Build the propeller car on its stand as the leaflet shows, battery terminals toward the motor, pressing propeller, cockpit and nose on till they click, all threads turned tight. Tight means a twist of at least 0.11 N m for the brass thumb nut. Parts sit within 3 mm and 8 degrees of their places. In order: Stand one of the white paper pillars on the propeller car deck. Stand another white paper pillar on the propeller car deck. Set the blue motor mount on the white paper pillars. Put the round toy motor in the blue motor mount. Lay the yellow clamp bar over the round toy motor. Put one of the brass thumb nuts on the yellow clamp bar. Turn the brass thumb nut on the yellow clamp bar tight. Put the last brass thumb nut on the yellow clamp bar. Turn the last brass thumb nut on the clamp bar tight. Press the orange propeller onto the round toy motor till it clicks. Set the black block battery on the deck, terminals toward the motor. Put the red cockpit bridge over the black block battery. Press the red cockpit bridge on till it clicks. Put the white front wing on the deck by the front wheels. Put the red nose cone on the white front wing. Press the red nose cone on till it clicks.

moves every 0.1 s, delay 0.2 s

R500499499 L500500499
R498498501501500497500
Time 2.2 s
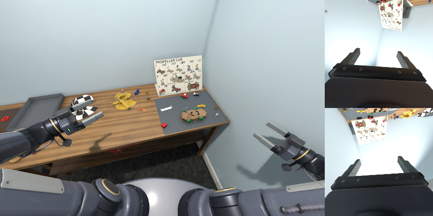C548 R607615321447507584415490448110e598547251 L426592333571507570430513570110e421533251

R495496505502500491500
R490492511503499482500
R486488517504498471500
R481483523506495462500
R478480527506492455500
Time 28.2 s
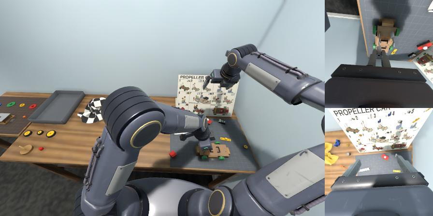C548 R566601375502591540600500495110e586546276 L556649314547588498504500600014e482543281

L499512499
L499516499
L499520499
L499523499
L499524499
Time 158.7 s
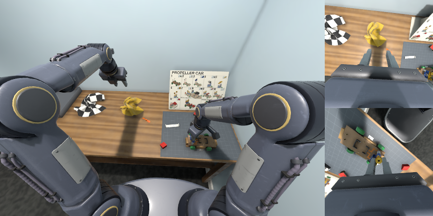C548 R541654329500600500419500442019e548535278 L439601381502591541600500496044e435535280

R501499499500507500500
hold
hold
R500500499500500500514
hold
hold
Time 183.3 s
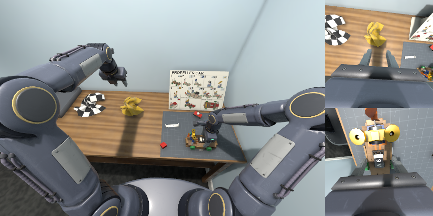C548 R558669334496600500507500600075e582549289 L439601381502591541600500496044e435535280

R501482521503489497500
R501483535504482496500
R502488547505476493500
R503492556506471491500
R503495561506468490500
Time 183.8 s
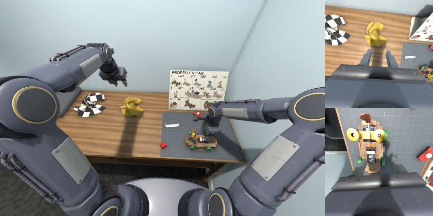C548 R559661343500600504491496600075e581548288 L439601381502591541600500496044e435535280

R503496563506467489500
R502498560505469488500
R503501554504473488500
R503505543503479491500
R502508530502485494500
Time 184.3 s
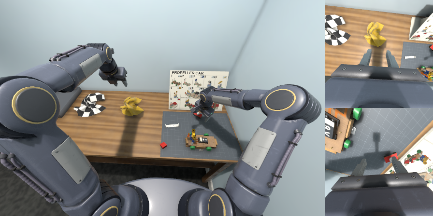C548 R560658374512598516439495579075e578558303 L439601381502591541600500496044e435535280

R502510517501492496500
R501509508501496498500
R501506502
hold
hold
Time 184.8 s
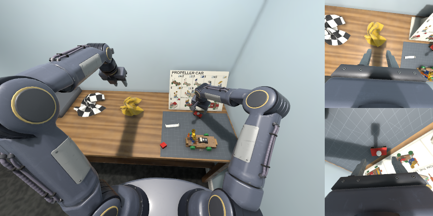C548 R561663388518596522422500562075e575567312 L439601381502591541600500496044e435535279

hold
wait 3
R500505499
R501511500
R502520502501501499500
R503525503
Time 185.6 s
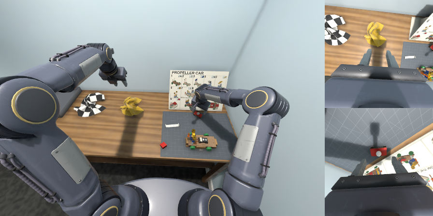C548 R562664389518596523421500562075e575568312 L439601381502591541600500496044e435535279

R502526502
R503522502
R502515501
R501508500
R500503500
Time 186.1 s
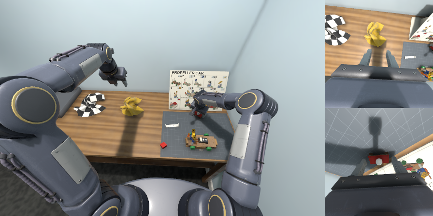C548 R563676390519595523422500563075e574574317 L439601381502591541600500496044e435535279

hold
hold
hold
R500499499500500500482
hold
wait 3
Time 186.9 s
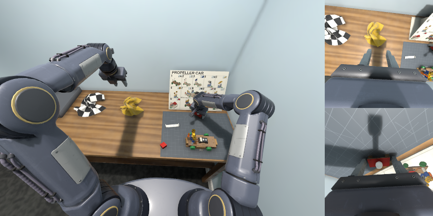C548 R563679390519595523422500563075e574576318 L439601381502591541600500496044e435535279

hold
R500496499500500500497
R500492499
R499485498501502501500
R499479496501505502500
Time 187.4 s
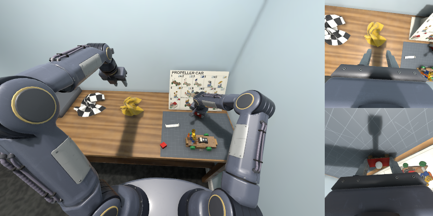C548 R563678390519595523422500563058e574575318 L439601381502591541600500496044e435535279

R499476492501513505500
R499478487503523508500
R498483482504534512500e505484487
R497490478503542514500e505486487
R498494475503548516500
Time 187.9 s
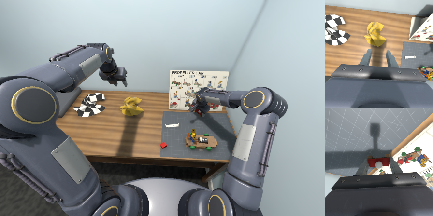C548 R563668387516596522440491580058e575568313 L439601381502591541600500496044e435535279

R497495474502550516500
R498495474501551515500
R497495475500550515500
R497495474499551515500
R497495474498551514500
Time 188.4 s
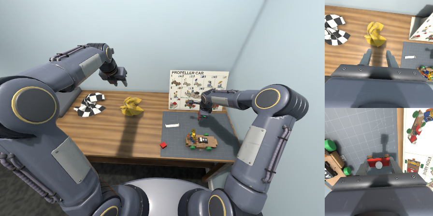C548 R561665374505598517528482594058e576560305 L439601381502591541600500496044e435535279

R497495474496551513500
R497495474495552513500
R497495474494552513500
R497495474493551512500
R497495474492550511500
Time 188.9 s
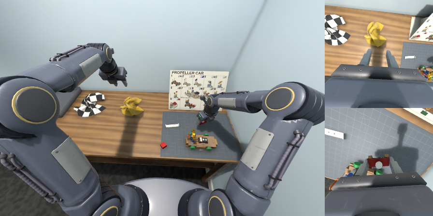C548 R560663361494599512595502532058e575552298 L439601381502591541600500496044e435535280

R497495475491550510500
R497495475489550510500
R497495474488551510500
R497495474487551509500
R498495474487550509500
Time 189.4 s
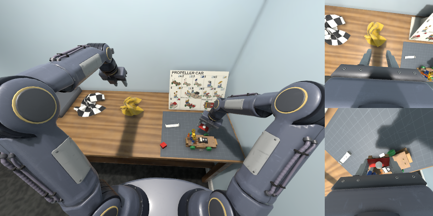C548 R558660348482598506580518442058e573546291 L439601381502591541600500496044e435535280

R498498476487545508500
R498502479487539506500
R498507485489529504500
R499512489493520503500
R499513494497510502500
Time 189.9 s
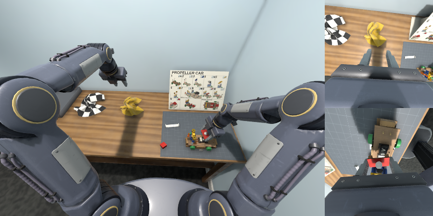C548 R557660336473596502509505401058e571543285 L439601381502591541600500496044e435535280

R500511497
R500506499500500500500
hold
hold
hold
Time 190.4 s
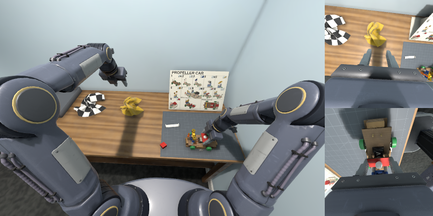C548 R557665334470596501496500400058e572545288 L439601381502591541600500496044e435535280

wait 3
R499501499500501500500
R499503499500502500500
R499505499500502500500
R499506499500502500500
R499505499
hold
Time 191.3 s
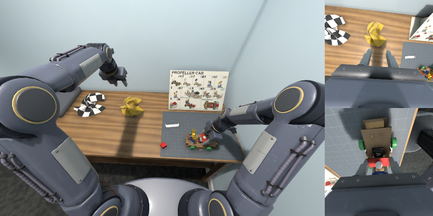C548 R557667334471596502494500400059e572545290 L439601381502591541600500496044e435535280

R500501499
R500500499
hold
hold
R500499499500500500510
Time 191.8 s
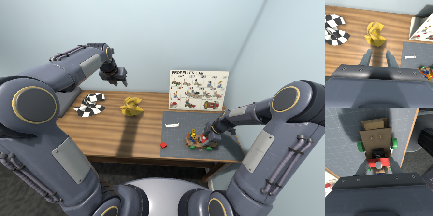C548 R557668334471596502493500400059e572546291 L439601381502591541600500496044e435535280

R500499499500500500509
hold
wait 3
R499498499
R499496499
R500493499
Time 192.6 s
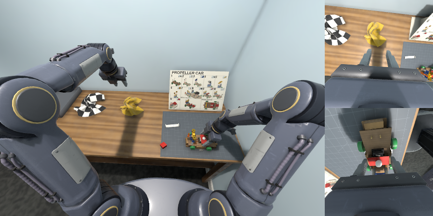C548 R557668334471596502493500400068e572546291 L439601381502591541600500496044e435535280

R500489499
R499489500
R498492500
R498495500
hold
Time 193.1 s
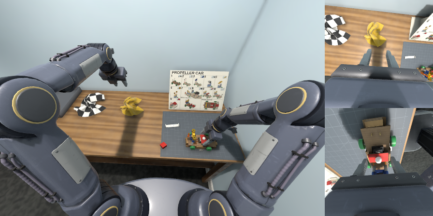C548 R556665334471596502493500400068e571544288 L439601381502591541600500496044e435535280

R500499499
hold
hold
R500499499500500500467
hold
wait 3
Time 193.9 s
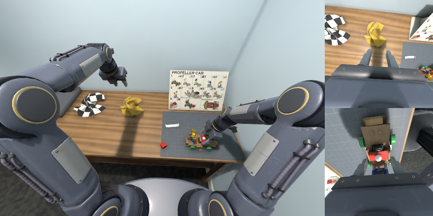C548 R556663334471596502493500400068e571543287 L439601381502591541600500496044e435535280

hold
hold
hold
R500501499
R500502499
R500503499
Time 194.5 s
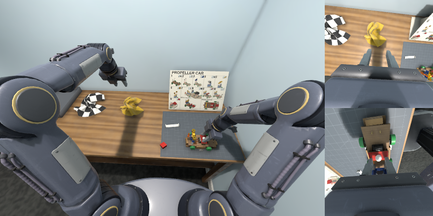C548 R556663334471596502493500400035e571543287 L439601381502591541600500496044e435535280

R500504499
R499505499
R499504499
R500504499
R500506499
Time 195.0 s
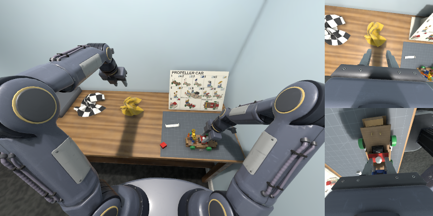C548 R556665334471596502493500400035e571544289 L439601381502591541600500496044e435535280

R500508499
R499509499
hold
hold
R499507499
R499505499
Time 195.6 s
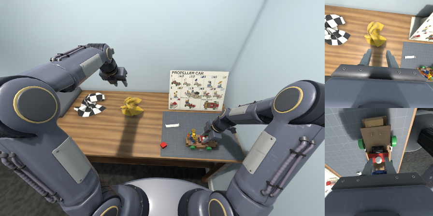C548 R556666335471596502493500400035e571545290 L439601382502591541600500496044e435535281

R499502499
R499500499
R499497499
R499494499
R500494499
hold
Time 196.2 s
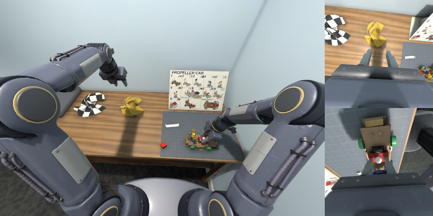C548 R556665334471596502493500400035e571544289 L439601381502591541600500496044e435535280

hold
R500499499
hold
R500497499500500500540
R500494499500500500540
R500487500500501500540
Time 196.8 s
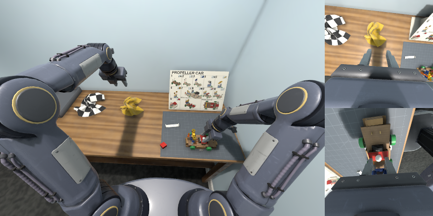C548 R556664334471596502493500400035e571544288 L439601381502591541600500496044e435535280

R500480501500501499540
R502476505500505499540
R505477512500512498540
R509483522500522497540
R513492531500531497532
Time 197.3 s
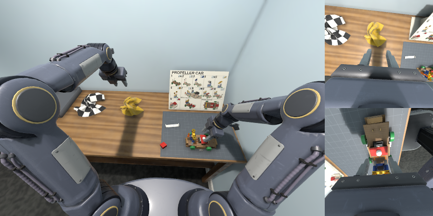C548 R556657335471596503490500401063e570541282 L439601381502591541600500496044e435535280

R517500539501539498500
R519503543502543499500
R519505545504545500500
R519505546505546501500
R518505542506542503500
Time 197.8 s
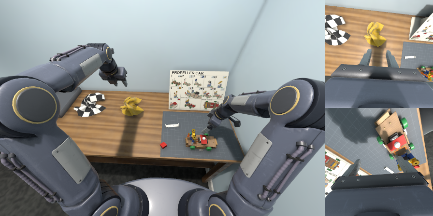C548 R564653352481597517437501423110e564541287 L439601381502591541600500496044e435535280

R516504537507537504500
R513503528506528504500
R508502518504519503500
R505501509503511501500
R502500503
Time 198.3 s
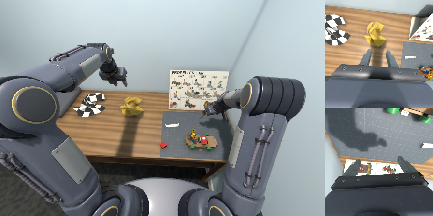C548 R572655373494594535402501481110e555547298 L439601381502591541600500496044e435535280

hold
R500499499
hold
B499503500
B497512500
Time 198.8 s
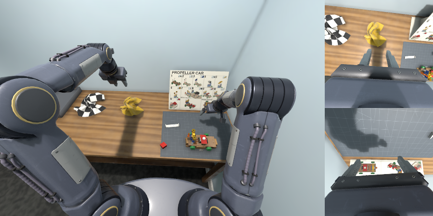C548 R574656376497593538400500491110e554548300 L439601381502591541600500496044e435535280

B495525500
R497498499500500500500 B492537500
B489547500
B487556500
B486562500
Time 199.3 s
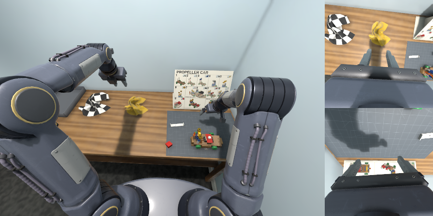C548 R573656375497593537400500491110e556548300 L438601381502591541600500496044e436535280

B485564501
B485561501
B486558501
B489550500
B491542500
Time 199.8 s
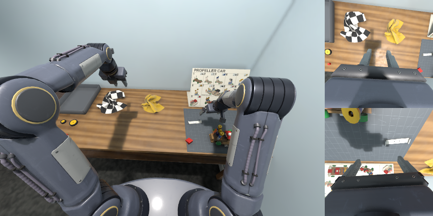C548 R574656376497593537400500491110e558548300 L439601381502591541600500496044e438535280

B493530500
B496517500
hold
R502500499
hold
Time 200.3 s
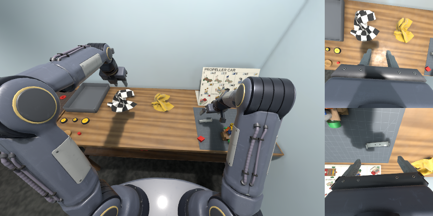C548 R574656376497593537400500491110e556548300 L439601381502591541600500495044e436535280

hold
hold
hold
hold
R500503499
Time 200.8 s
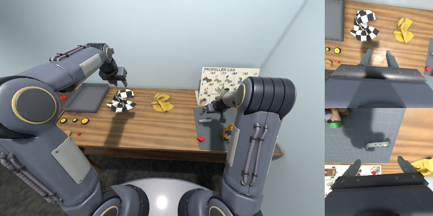C548 R573656376497593537400500491110e554548300 L439601381502591541600500496044e435535280

R501508499
R501514500
R501517501
R501518501
R500517501
R500513501
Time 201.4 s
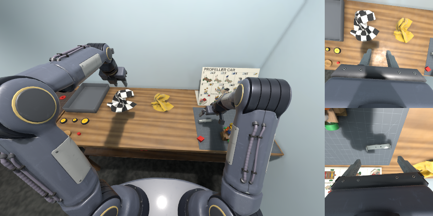C548 R574661376497593537400500491110e556551303 L439601381502591541600500496044e435535280

R500507501
R500503500
hold
hold
hold
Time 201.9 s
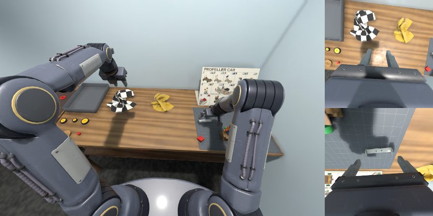C548 R574667377497593537400500491110e557554306 L439601381502591541600500496044e435535279

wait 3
R500503500
R500508501
R499515502
R499519503
R500520503
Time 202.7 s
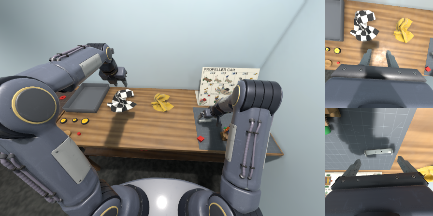C548 R574670377497593537400500491110e558555307 L439601381502591541600500496044e435535280

R500517503
R500511502
R500507500
R500503499
hold
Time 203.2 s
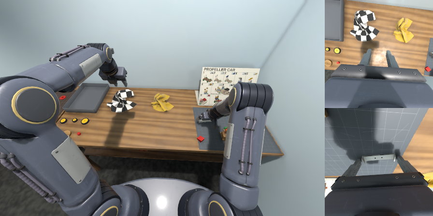C548 R573679379497593537400500491110e560561312 L439601381502591541600500496044e435535279

hold
hold
R500499499500500500483
hold
hold
hold
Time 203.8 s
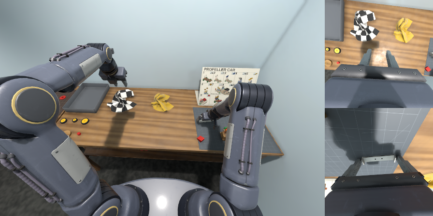C548 R574679379497593537400500491108e560562313 L439601381502591541600500496044e435535279

hold
R500494499
R500488499500499500500
R502479499500496498500
R506473499499491496500
R512469500499481491500
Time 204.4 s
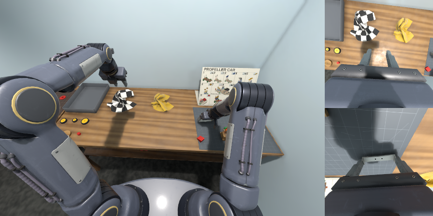C548 R573677379497593537400500490095e559560312 L439601381502591541600500496044e435535279

R519468500498471486500
R525470499496461482500
R528474499495456480500
R531475499494451479500
R530475499493450479500
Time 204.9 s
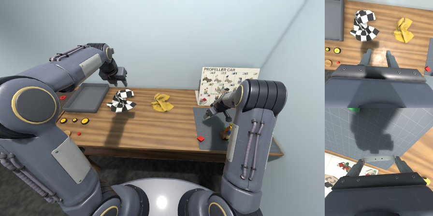C548 R581662379500594533414517451095e559554305 L439601381502591541600500496044e435535280

R532474499493450480500
R531475499492450481500
R530476499491450482500
R530475499489450483500
R530476498488450484500
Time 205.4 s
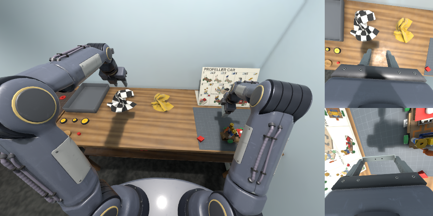C548 R597649379509596526495526404095e568552301 L439601381502591541600500496044e435535280

R529480496488450485500
R526488490487450486500
R525496484486448486500
R521506478485449487500
R519513473484450488500
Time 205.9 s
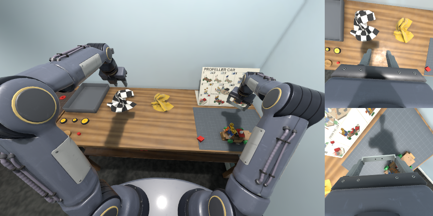C548 R613639377518597517578496438095e576554298 L439601381502591541600500496044e435535279

R518516471483451489500
R517517470482450490500
R518518469481449491500
R517518469481450492500
R517518470480451493500
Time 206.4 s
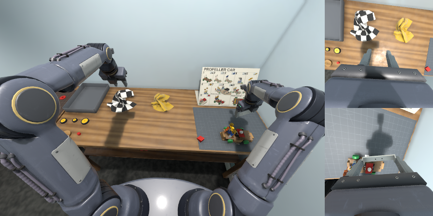C548 R624645364527596508591472529095e583553293 L439601381502591541600500496044e435535280

R517518470479452493500
R515519473481458495500
R512521477483464496500
R508521484488475498500
R505520490492485499500
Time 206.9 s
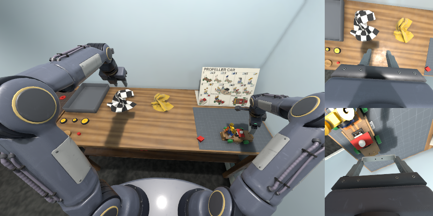C548 R633656349535594501530488595095e589554289 L439601381502591541600500496044e435535280

R502514495497494499500
R500510497
R500504499
R500501500500500500500
hold
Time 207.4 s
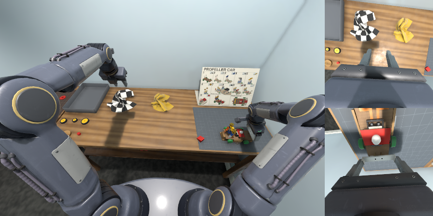C548 R635665344537593498505500600095e591557291 L439601381502591541600500496044e435535280

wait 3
R499499499
hold
hold
R499498499
hold
hold
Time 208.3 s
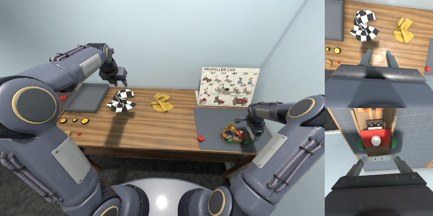C548 R635665344537593498505500600095e591558292 L439601381502591541600500496044e435535280

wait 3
R499501499
R499503499500501500500
R499505498500502499500
R499505498501502499500
R499504498
